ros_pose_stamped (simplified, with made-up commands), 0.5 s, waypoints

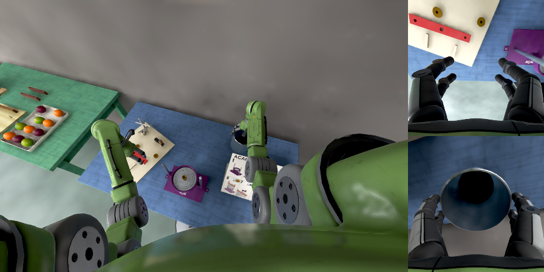R 501 -357 125, 0 0 -100, 65 76 0, 126, tips 18 -74 147, 18 73 147, -18 73 147, -18 -73 146. L 455 278 211, 0 0 -100, -50 -87 0, 81, tips 18 48 147, 18 -48 147, -18 -48 147, -18 48 147. Base. Camera 99 -14 910, 50 -11 -86, -21 -98 0
right_pose: {position: {x: 0.5013, y: -0.3573, z: 0.1247}, orientation: {x: 0.345, y: 0.938, z: -0.001, w: 0.001}}
right_gripper: {position: 0.1261}
right_thumb: {thumb_x: 0.0184, thumb_y: -0.0736, thumb_z: 0.1467}
right_index: {index_x: 0.0184, index_y: 0.0733, index_z: 0.1466}
right_middle: {middle_x: -0.0184, middle_y: 0.0730, middle_z: 0.1466}
right_ring: {ring_x: -0.0184, ring_y: -0.0730, ring_z: 0.1465}
left_pose: {position: {x: 0.4550, y: 0.2784, z: 0.2113}, orientation: {x: -0.966, y: 0.259, z: 0.000, w: 0.001}}
left_gripper: {position: 0.0808}
left_thumb: {thumb_x: 0.0184, thumb_y: 0.0485, thumb_z: 0.1466}
left_index: {index_x: 0.0184, index_y: -0.0484, index_z: 0.1468}
left_middle: {middle_x: -0.0184, middle_y: -0.0484, middle_z: 0.1468}
left_ring: {ring_x: -0.0184, ring_y: 0.0483, ring_z: 0.1468}
base: {forward: 0.0000, left: 0.0000, turn_left: 0.000}

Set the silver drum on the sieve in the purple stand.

right_pose: {position: {x: 0.5013, y: -0.3574, z: 0.1249}, orientation: {x: 0.345, y: 0.938, z: -0.001, w: 0.001}}
right_gripper: {position: 0.1046}
right_thumb: {thumb_x: 0.0184, thumb_y: -0.0556, thumb_z: 0.1497}
right_index: {index_x: 0.0184, index_y: 0.0450, index_z: 0.1505}
right_middle: {middle_x: -0.0184, middle_y: 0.0455, middle_z: 0.1505}
right_ring: {ring_x: -0.0184, ring_y: -0.0445, ring_z: 0.1505}
left_pose: {position: {x: 0.4551, y: 0.2784, z: 0.2118}, orientation: {x: -0.968, y: 0.253, z: -0.001, w: 0.002}}
left_thumb: {thumb_x: 0.0184, thumb_y: 0.0479, thumb_z: 0.1471}
left_index: {index_x: 0.0184, index_y: -0.0489, index_z: 0.1469}
left_middle: {middle_x: -0.0184, middle_y: -0.0489, middle_z: 0.1469}
left_ring: {ring_x: -0.0184, ring_y: 0.0489, ring_z: 0.1469}
base: {forward: -0.0005, left: 0.0003, turn_left: 0.000}
